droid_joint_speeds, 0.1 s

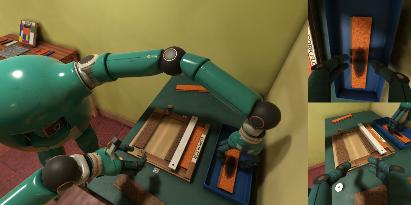R joints 102 21 -51 97 83 -63 76, 399 247 82, -18 77 -62, 97 22 0, 38, tips 0 -29 145, 12 27 146, -12 27 146. L joints -50 136 60 48 124 -82 -158, 557 536 22, -5 -3 -100, 84 53 -6, 51, tips 0 35 146, 12 -34 147, -12 -34 147. Torso joints 302. Base. Camera 700 172 585, -66 34 -68, 49 87 -5

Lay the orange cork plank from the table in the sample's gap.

[0.00, 0.00, 0.00, 0.00, 0.00, 0.00, 0.00, 0.70, 0.000, 0.000, 0.000, 0.000, 0.000, 0.000, 0.000, 0.000, 0.000, 0.38, -0.19, -0.03, 0.13, -0.15, -0.28, 0.21, 0.59, 0.000, 0.000, 0.000, 0.000, 0.000, 0.000, 0.000, 0.000, 0.000, 0.000, 0.000, 0.000, 0.00]
